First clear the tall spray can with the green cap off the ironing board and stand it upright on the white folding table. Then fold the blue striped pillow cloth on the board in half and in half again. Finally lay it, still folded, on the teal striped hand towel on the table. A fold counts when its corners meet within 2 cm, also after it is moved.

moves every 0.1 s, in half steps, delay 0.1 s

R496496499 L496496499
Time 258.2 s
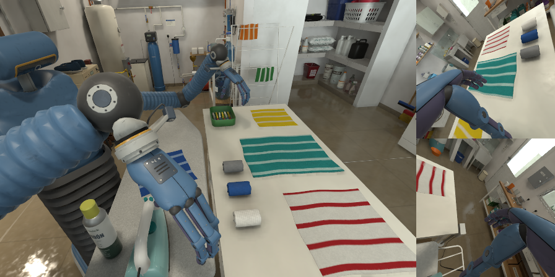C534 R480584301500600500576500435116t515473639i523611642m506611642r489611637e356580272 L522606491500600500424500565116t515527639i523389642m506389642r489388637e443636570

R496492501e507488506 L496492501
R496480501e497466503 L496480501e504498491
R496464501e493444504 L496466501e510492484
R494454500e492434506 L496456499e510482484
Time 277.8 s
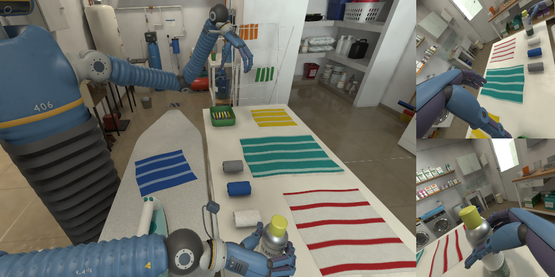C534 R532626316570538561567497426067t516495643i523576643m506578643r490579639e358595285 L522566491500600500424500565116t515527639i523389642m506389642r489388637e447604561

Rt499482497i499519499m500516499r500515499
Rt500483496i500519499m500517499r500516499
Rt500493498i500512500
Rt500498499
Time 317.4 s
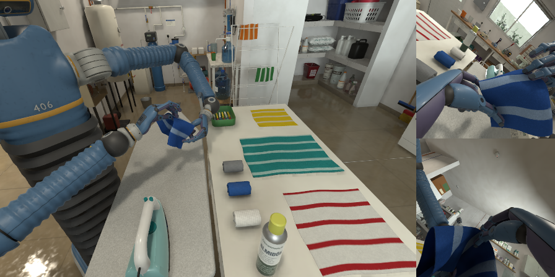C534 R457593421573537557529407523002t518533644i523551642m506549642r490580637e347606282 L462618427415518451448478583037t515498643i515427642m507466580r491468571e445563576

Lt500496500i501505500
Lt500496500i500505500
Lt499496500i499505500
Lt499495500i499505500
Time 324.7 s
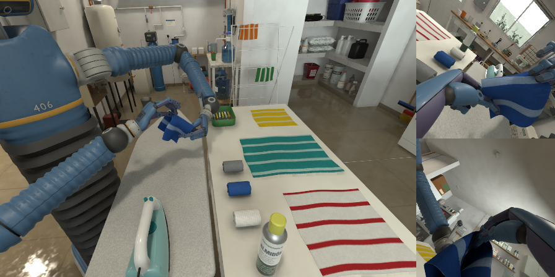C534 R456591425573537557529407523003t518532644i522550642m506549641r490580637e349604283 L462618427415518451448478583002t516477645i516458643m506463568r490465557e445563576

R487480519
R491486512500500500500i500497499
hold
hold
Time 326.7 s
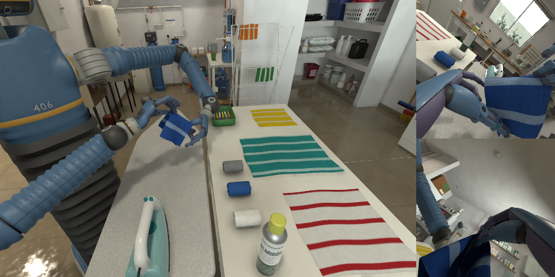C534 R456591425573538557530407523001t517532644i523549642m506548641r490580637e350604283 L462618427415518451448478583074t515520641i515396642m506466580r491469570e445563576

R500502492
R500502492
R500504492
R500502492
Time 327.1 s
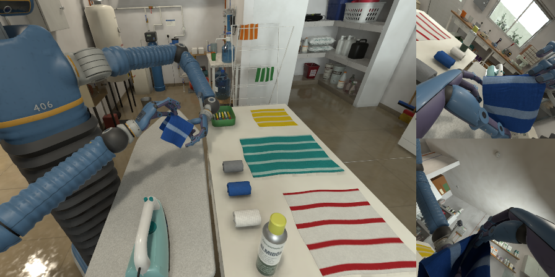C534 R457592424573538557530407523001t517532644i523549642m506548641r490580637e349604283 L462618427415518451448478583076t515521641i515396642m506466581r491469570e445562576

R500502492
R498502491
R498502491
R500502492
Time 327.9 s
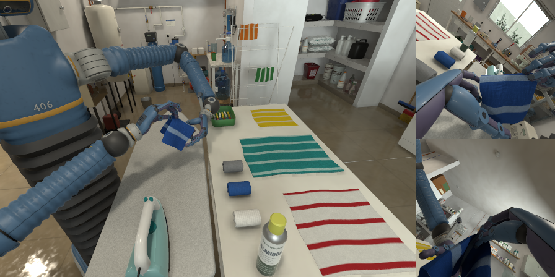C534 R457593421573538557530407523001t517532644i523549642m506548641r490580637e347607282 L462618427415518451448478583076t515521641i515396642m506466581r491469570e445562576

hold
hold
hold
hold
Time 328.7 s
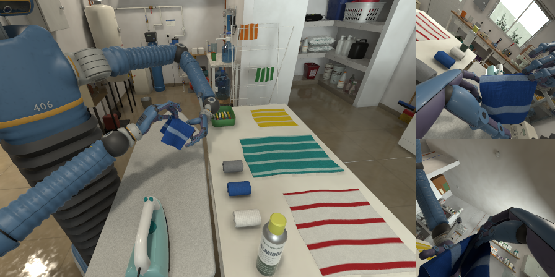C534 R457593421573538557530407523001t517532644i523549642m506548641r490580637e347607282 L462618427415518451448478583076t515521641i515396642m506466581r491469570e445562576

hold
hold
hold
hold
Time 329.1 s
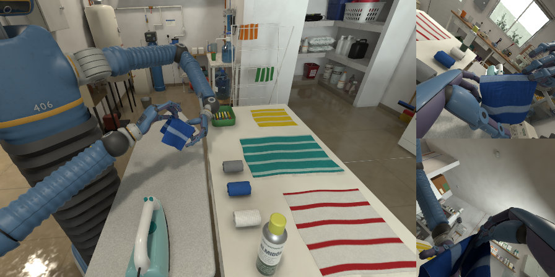C534 R457593421573538557530407523001t517532644i523549642m506548641r490580637e347607282 L462618427415518451448478583076t515521641i515396642m506466581r491469570e445562576

hold
hold
hold
R496480499500496500500 L501482504
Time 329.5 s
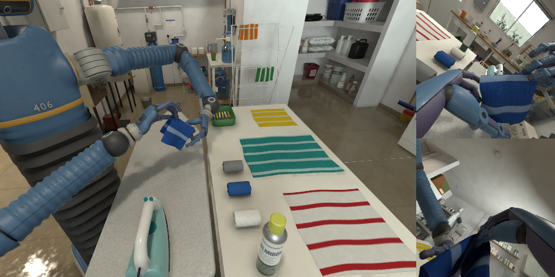C534 R457593421573538557530407523001t517532644i523549642m506548641r490580637e347607282 L462618427415518451448478583076t515521641i515396642m506466581r491469570e445562576

R499462498500492500500 L506466510498500500500
R499442498500488500500e515460491 L513446516496498499500e484502517
R499430498500484500500e517454490 L516432518496498501500
R499420498500482500500e518454492 L518424519496498501500
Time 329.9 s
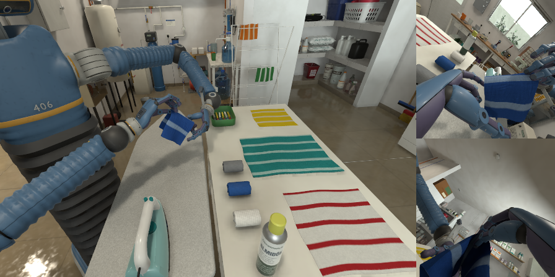C534 R458585421569538562528407525001t517532644i523549642m506548641r490580637e348602281 L464611430415518450447480582076t515521641i515396642m506466581r491469570e442563579

R499418496500480500500e517464496 L520424519496496501500
R499420496500476498500e516484504 L517428516492492500500
R499428496500474498500e515510514 L513436514487490501500
R501434496500474500500 L510442511483488502500
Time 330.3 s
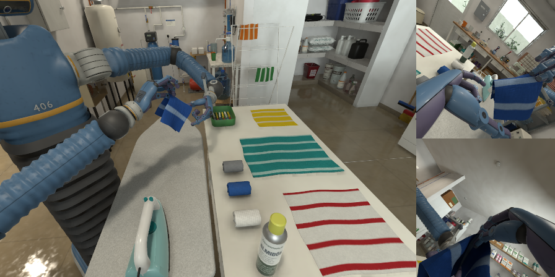C534 R457569421559538572524407529001t518532644i523549642m506548641r490580637e350594279 L469596433417515446444484581076t515521641i515396642m506466581r491469570e436566583

R500438498500474500500 L508446508483486502500
R502438499500474500500 L508448508484486500500e472532514
R500442498502476500500 L506450508485488500500e473546510
R500452498502480500500 L504458507487490501500e478544505
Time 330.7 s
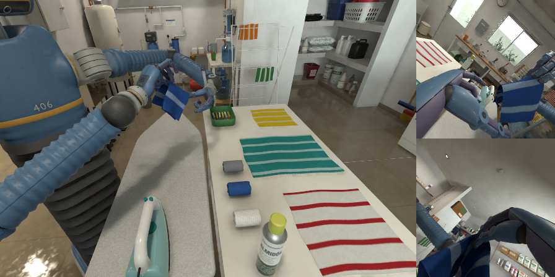C534 R458555421542538582518408534001t518532644i523549642m506548641r490580637e356596284 L472584435424507436435493576076t515521641i515396642m506466581r491469570e428574587

R499464498500486498500 L503470505491494502500e487528503
R497478497500492498500 L500482502494496500500e494516500
Le498508500
L496496499500500500500
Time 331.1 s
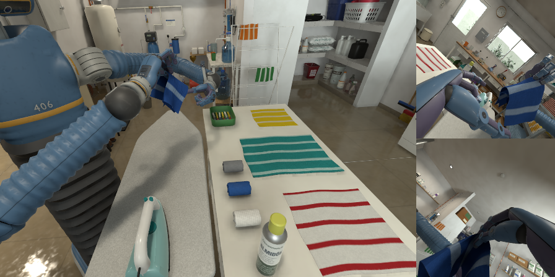C534 R458551421537538585515407535001t518532644i523549642m506548641r490580637e358597286 L473580435426504433433497574076t515521641i515396642m506466581r491469570e426578588

hold
hold
R498498501
hold
hold
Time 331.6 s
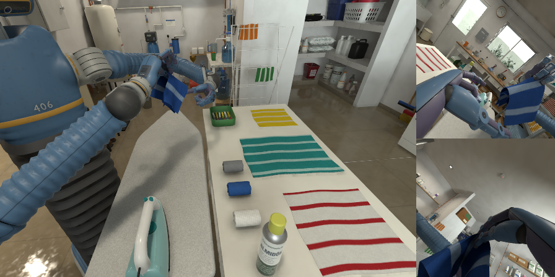C534 R458551421537537585515407534001t518532644i523549642m506548641r490580637e358598286 L473580435426504433433496574076t515521641i515396642m506466581r491469570e426578588

hold
hold
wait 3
R499494504486500505500
R504490509474500512500
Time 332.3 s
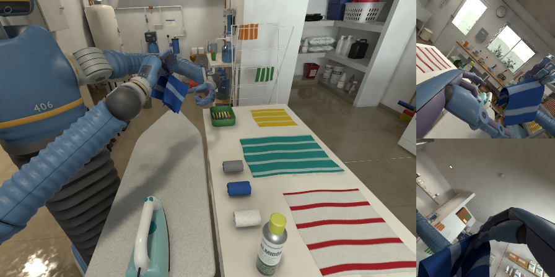C534 R458551422536541584516409537001t518532644i523549642m506548641r490580637e359593285 L473580435426504433433496574076t515521641i515396642m506466581r491469570e426578588

R506486510468500515500
R508490510468500515500 L496496501
R508490510468500515500
R505490512468500515500
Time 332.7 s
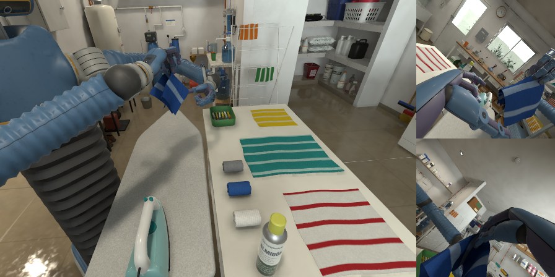C534 R460551424530562572525422557001t518532644i523549642m506548641r490580637e362556280 L473580435426504433433496574076t515521641i515396642m506466581r491469570e426578588

R506490510468500513500
R508490510468500513500
R507490512466502514500
R507490514466502514500
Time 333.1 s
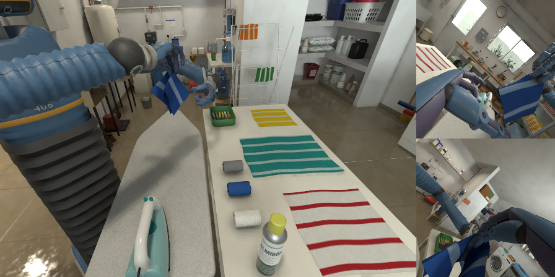C534 R462551425523580555532440574001t518532644i523549642m506548641r490580637e364524286 L473580435425504433433496574076t515521641i515396642m506466581r491469570e426578588

R507490514468500515500e519384563
R507492512470500513500e521408563
R503494505480500507500
hold
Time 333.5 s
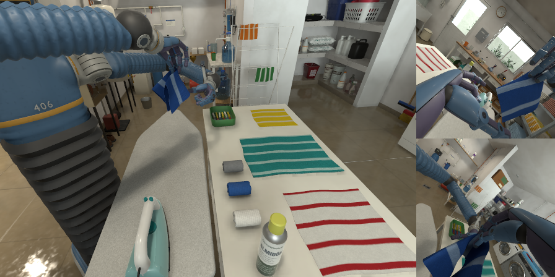C534 R463551427516591539536458584001t518532644i523549642m506548641r490580637e365507295 L473580436425504433433496574076t515521641i515396642m506466581r491469570e426578588

hold
hold
hold
hold
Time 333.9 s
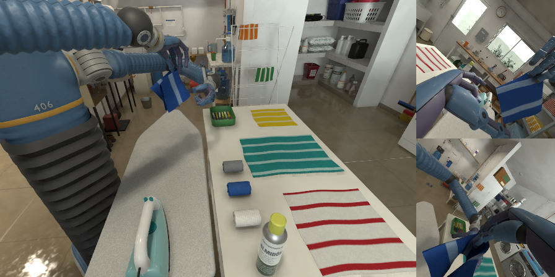C534 R463551426516591537536459584001t518532644i523549642m506548641r490580637e365504296 L473580435425504433433496574076t515521641i515396642m506466581r491469570e426577588

R497496503
R497496503
hold
R496496501
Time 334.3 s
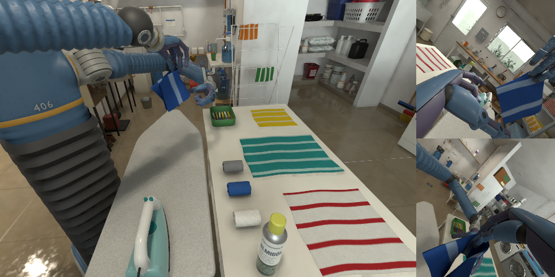C534 R463551427516591537536460584001t518532644i523549642m506548641r490580637e365503297 L473580435426504433433496574076t515521641i515396642m506466581r491469570e426578588

hold
hold
hold
hold
hold
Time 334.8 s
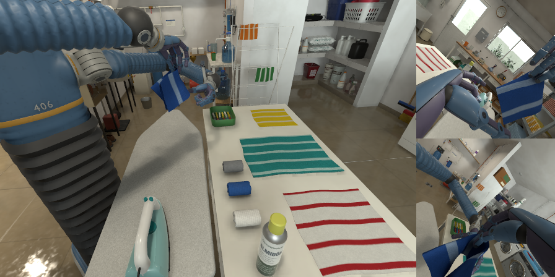C534 R463551427516591537536459584001t518532644i523549642m506548641r490580637e365503297 L473580435426504433433496574076t515521641i515396642m506466581r491469570e426578588

hold
hold
hold
R497496512 L494496509498500500500
R498494526 L491496518494502500500e483528504
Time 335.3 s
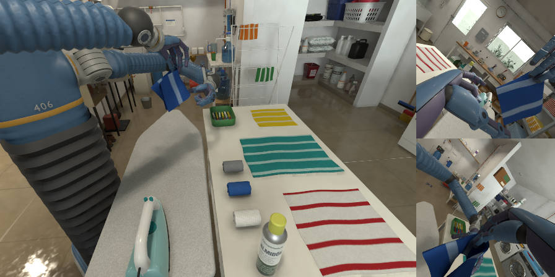C534 R463551427516591537536459584001t518532644i523549642m506548641r490580637e365503297 L473580435426504433433496574076t515521641i515396642m506466581r491469570e426578588

R497494545 L490498531491502502500e470550505
R499492555 L488498538489504503500e464558505
R499492564 L485500542487504503500e460558504
R499490564 L485498544486504505500e458560502
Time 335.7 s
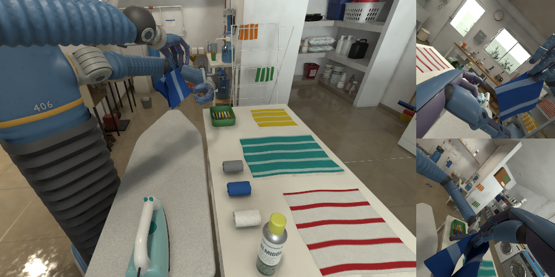C534 R464550437516591537536460584001t518532644i523549642m506548641r490580637e370498305 L471580442424498435435501576076t515521641i515396642m506466581r491469570e418589589

R497492561 L483496545484504504500e453572497
R498492557 L479496544483506504500e451582492
R497492553 L470490536482508506500e454582486
R498492551 L463486526484508508500e457578481
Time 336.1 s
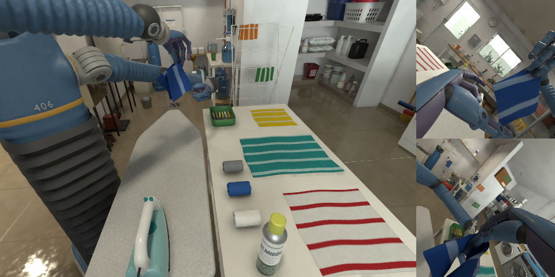C534 R464549448516592537536460584001t518532644i523549642m506548641r490580637e374495312 L468579451423489438437507577076t515521640i515396642m506466581r491469570e410601589

R499492539 L460484511486508507500e466568481
R497494528 L463482501488508505500e478554480
R496496517 L472484497491506504500e485540484
R497496512 L478488497493504502500e489530487
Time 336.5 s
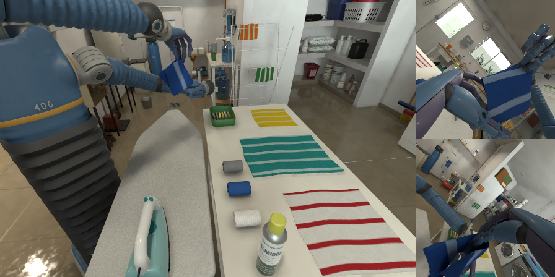C534 R464548458516592537536460584001t518532644i523549642m506548641r490580637e377491320 L460576454420478444441512580076t515521640i515396642m506466581r491469570e402616584

R497496505
hold
R496496501
L496496501
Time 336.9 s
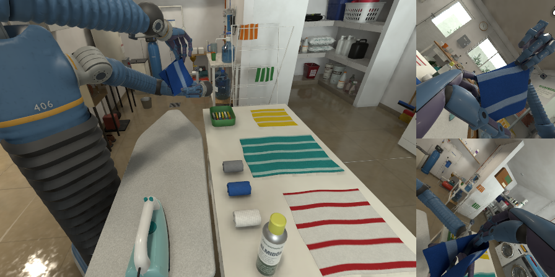C534 R464548459516591537536460584001t518532644i523549642m506548641r490580637e377491321 L458575454419477446442514580076t515521640i515396642m506466581r491469570e401618584

hold
hold
hold
R495496495
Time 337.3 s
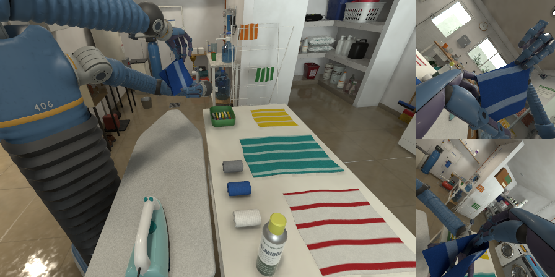C534 R464548459516591537536459584001t518532644i523549642m506548641r490580637e377491321 L458575454419477446442514580076t515521640i515396642m506466581r491469570e401618584

hold
hold
hold
hold
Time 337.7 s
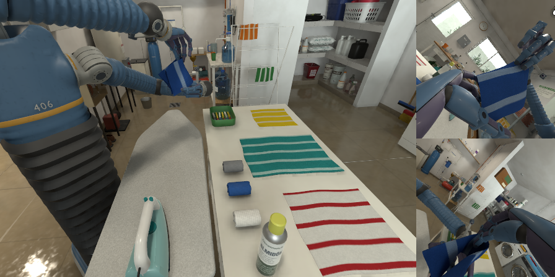C534 R464548458516591537536459584001t518532644i523549642m506548641r490580637e377491320 L458575454419477446442514580076t515521640i515396642m506466581r491469570e401618584

hold
hold
hold
hold
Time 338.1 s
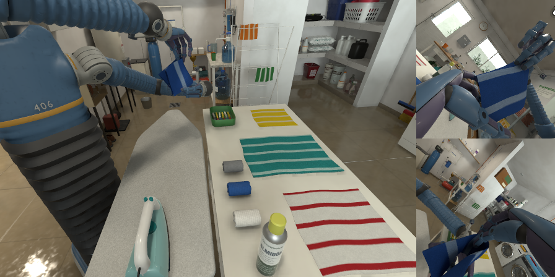C534 R464548458516591537536460584001t518532644i523549642m506548641r490580637e377491320 L458575454419477446442514580076t515521640i515396642m506466581r491469570e401618584

hold
hold
hold
hold
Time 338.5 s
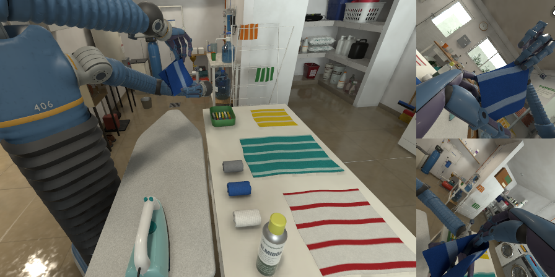C534 R464548458516591537536459584001t518532644i523549642m506548641r490580637e377491320 L458575454419477446442514580076t515521640i515396642m506466581r491469570e401618584

hold
Lt500494501i500503500
Lt500491501i500507500
Lt500491503i500510500
Lt500489500i500510500
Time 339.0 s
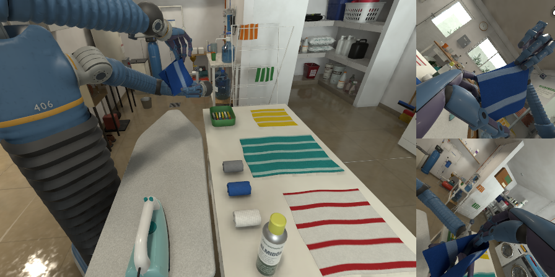C534 R464548458516591537536459584001t518532644i523549642m506548641r490580637e377491320 L458575454419477446442514580068t515516641i515399642m506466581r491469570e401618584

Li500510500
Lt500492499i500510500
Lt500495500i500511500
Lt500494498i500511500
